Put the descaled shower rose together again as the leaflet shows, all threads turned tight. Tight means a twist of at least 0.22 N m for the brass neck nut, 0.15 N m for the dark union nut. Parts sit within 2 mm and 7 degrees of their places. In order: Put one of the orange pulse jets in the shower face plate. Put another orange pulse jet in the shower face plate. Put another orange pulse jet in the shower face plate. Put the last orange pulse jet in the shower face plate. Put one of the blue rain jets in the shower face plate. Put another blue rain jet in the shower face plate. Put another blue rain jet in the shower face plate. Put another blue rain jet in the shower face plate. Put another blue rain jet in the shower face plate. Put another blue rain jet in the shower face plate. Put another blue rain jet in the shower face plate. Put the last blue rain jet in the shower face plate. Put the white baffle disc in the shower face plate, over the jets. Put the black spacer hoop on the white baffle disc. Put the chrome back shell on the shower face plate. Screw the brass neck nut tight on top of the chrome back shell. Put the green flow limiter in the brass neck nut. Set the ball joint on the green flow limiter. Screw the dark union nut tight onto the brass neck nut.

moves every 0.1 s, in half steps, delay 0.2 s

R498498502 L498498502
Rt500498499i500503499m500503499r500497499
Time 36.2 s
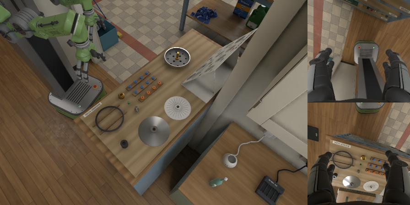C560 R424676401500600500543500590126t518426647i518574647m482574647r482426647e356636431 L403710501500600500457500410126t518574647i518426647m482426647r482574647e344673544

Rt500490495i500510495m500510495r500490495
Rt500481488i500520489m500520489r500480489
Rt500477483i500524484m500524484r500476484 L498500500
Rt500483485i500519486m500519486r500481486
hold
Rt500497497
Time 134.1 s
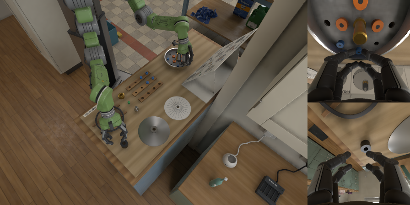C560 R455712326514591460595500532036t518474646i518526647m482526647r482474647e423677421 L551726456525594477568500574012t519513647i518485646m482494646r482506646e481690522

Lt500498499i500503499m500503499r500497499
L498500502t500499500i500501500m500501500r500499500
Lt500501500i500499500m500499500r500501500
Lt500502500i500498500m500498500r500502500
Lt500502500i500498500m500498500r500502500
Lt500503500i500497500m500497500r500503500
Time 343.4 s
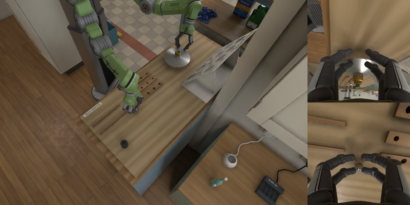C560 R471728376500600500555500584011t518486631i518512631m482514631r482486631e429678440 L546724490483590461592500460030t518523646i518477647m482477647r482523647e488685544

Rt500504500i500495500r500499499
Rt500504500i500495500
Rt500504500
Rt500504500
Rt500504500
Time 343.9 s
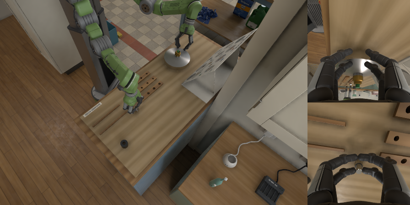C560 R471728376500600500555500584000t518491631i518506631m482515630r482485630e429678440 L546724490483591461592500460030t518523646i518477647m482477646r482523647e488685544

Rt500500498i500497498m500498499r500503499 Lm500500501
Rt500500498i500496497m500497499
Rt500501498i500495497m500496499r500504499
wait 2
R498488502
R499476504
R505464511500498500500
R515456522500496500500
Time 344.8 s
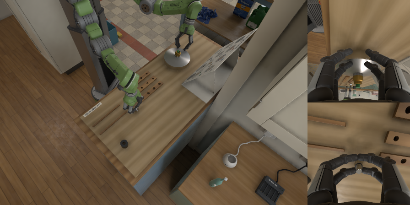C560 R471727376500600500554500584000t518492630i518504630m482514630r482486631e429678440 L546724490483591461592500460030t518523646i518477647m482477647r482523647e488685544

R531462551500492500500
R549472578500486502500
R563478598500482502500
R567476607500478500500
R569478609502476498500
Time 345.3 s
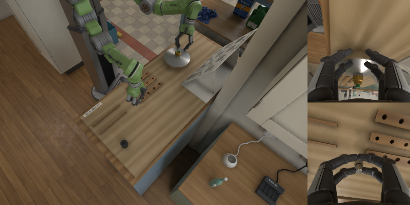C560 R477718386500600499549500587000t518492630i518504630m482514631r482486631e430675444 L546724490483591461592500460030t518523646i518477647m482477647r482523647e488685544

R569478609502474500500
R571478609502472500500t500501499
R571476609502472498500
R571476609502472498500i500497499
R571476609502472500500
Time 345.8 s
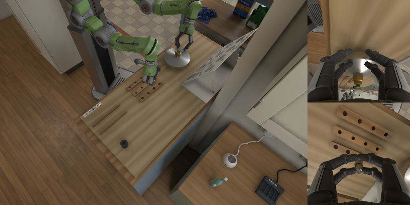C560 R496713414499600499529501596000t518492630i518504630m482514631r482486631e434673455 L546724490483590461592500460030t518523646i518477647m482477647r482523647e488685544

R571478607502474500500
R571476607502474498500i500498498
R571478607500476498500
R569478607500478498500
R563478598502482498500
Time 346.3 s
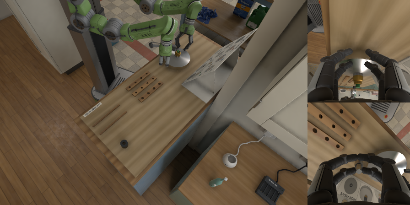C560 R515707443499600500504500600000t518491630i518504631m482514631r482486631e445669462 L546724490483590461592500460030t518523646i518477647m482477647r482523647e488685544

R555482583502486498500
R540494558500490498500 Lm500501500
R523504536500494498500 Lm500501500
R508506515 Lm500500499
Lm500501500
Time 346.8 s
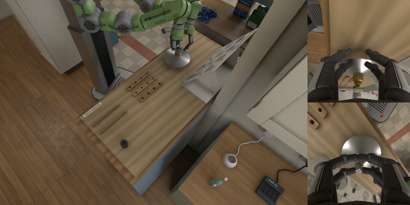C560 R531703467499600499489501599000t518491630i518504630m482514631r482486631e458664470 L546724490483590461592500460030t518523646i518477647m482477647r482523647e488685544

Lm500500501
R498498498 Lm500500501
hold
R498500498
R499504496502500500500
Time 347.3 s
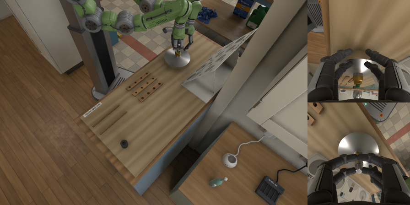C560 R532704469500600500488500599000t518491630i518504630m482514631r482486631e458665470 L546724490483590461592500460030t518523646i518477647m482477647r482523647e487685544

R499508496
R499510496e502500498 Lr500499500
R498508498e502498498
R498508500e502500500
R498508502500500500500e502504500
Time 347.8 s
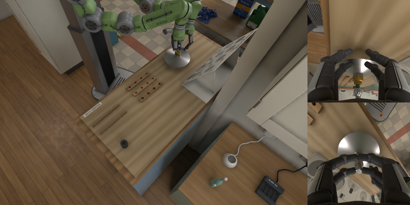C560 R532705468500600500488500599000t518491630i518504630m482514631r482486631e458665470 L546724490483590461592500460030t518523646i518477647m482477647r482523647e487685544

R498508500e502504500
R498506500e502504500 Lm500499500
hold
hold
hold
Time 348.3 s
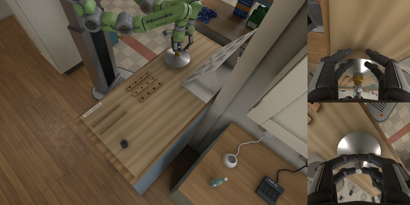C560 R532708468500600500488500599000t518491630i518504630m482514631r482486631e458666470 L546724490483590461592500460030t518523646i518477647m482477647r482523647e487685544

Lr500501500
hold
R496498499
hold
R496498497
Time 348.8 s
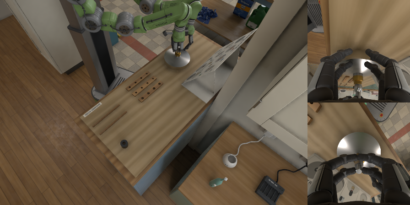C560 R532708468500600500488500599000t518491630i518504630m482514631r482486631e458666470 L546724490483590461592500460030t518523646i518477647m482477646r482523646e487685544

hold
R498498500 Lm500499501
hold
Rt500501499 Lr500500501
R498500500t500496500i500504500m500501499r500499499
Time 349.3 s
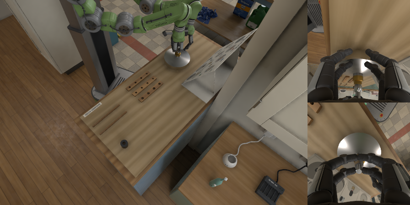C560 R532708468500600500488500599000t518491630i518504630m482514631r482486631e458666470 L546724490483590461592500460030t518523646i518477647m482477646r482523646e487685544

Rt500487501i500516501m500508500r500492500 Lm500499501
Rt500482502i500523501m500512500r500488500
Rt500485501m500511500r500489500
Rm500507500 Lr500501500
Rr500497500
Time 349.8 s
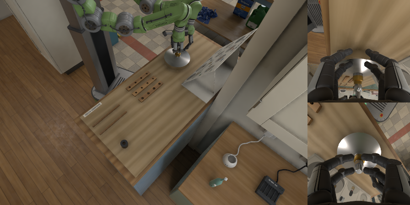C560 R532708468500600500488500599022t518480631i518517631m482520630r482480630e458666470 L546724490483590461592500460030t518523646i518477647m482477647r482523647e487685544

Rt500500499
R498496500
R498484500t500501499i500499499 Lm500499501
R496470497
R492466489500498500500i500499500
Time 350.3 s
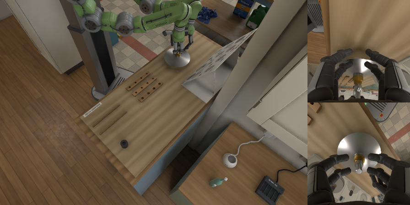C560 R532707468500600500488500599040t518472631i518528631m482527630r482473630e458666470 L546724490483590461592500460030t518523646i518477647m482477647r482523647e487685544

R484474473500496500500e490470488 Le500502498
R471492447500488500500
R457506421500480500500
R446516401500472500500
R441518390500466500500
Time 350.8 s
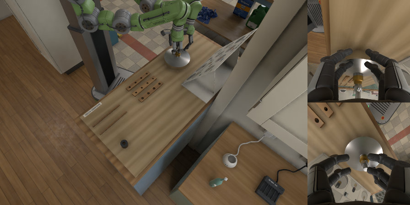C560 R528702460500600500482499598038t518472630i518527631m482527630r482473630e455661468 L546724490483590461592500460030t518523646i518477647m482477647r482523647e487685544

R440520386500460502500
R440520386498458502500
R440520386498456502500 Lm500498501
R438520386498452500500
R438518386498450500500
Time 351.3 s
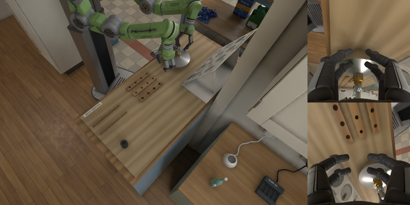C560 R512707431500600501450499587038t518472630i518527631m482527630r482473630e444663458 L546724490483590461592500460030t518523646i518477647m482478647r482523647e488685544

R438520386498450500500
R440518386498448500500
R440518386498448500500
R440518386498448502500
R439520388498448502500
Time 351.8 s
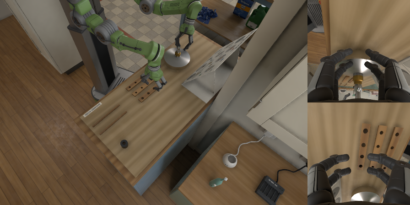C560 R496712400500600501417500555038t518472630i518527631m482527630r482473630e437662449 L546724490483590461592500460030t518523646i518477647m482477647r482523647e488685544

R440518386498450500500 Lm500497501
R440518386498452500500
R440518386498452500500
R442518387498454500500
R442518387498458500500e497494421 Le500502498
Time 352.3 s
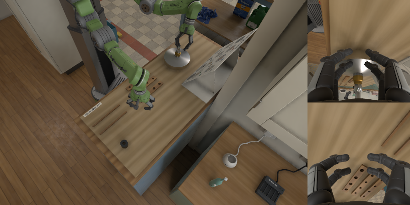C560 R480718370500600501401500513038t518472630i518527631m482527630r482473630e436659434 L546724490483590461592500460030t518523646i518477647m482477647r482523647e488685544

R441516388498460500500e496500419 Le500500498
R444516395498466500500e493492420 Le500498498
R451512406496472497500e492482426 Le498496498
R465514432496482499500 Lr500500501
R478514458496490499500
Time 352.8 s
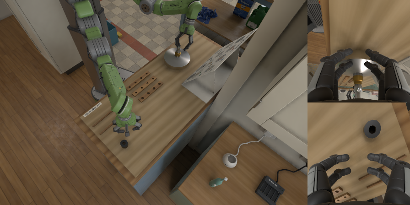C560 R465723341500600501403500477038t518472630i518527631m482527630r482473630e434656413 L546724490483591461592500460030t518523646i518477647m482477647r482523647e488685544

R492508483
hold
R502498502
hold
R500498502500500500500 Lm500499500
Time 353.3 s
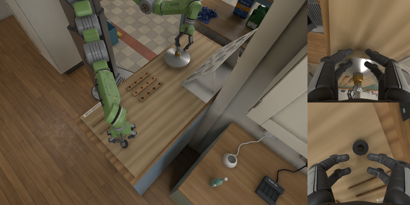C560 R461726333500600500404500471038t518472630i518527631m482527630r482473630e433653404 L546724490483590461592500460030t518523646i518477647m482476647r482523647e487684545

Re502504498 Lm500500501e500498498
Lm500500501r500500499
Lm500501500
L495506503
L497506508 B501498500
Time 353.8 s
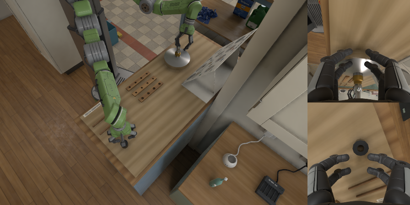C560 R461726332500600500404500471038t518472630i518527631m482527630r482473630e433654404 L546724490483590461592500460030t518523646i518477647m482476647r482523647e487684545

L496504514 B503496500
L495504520r500500501 B505493500
L493504523 B507491500
L492504527m500499501 B508489500
L492504527 B508489500
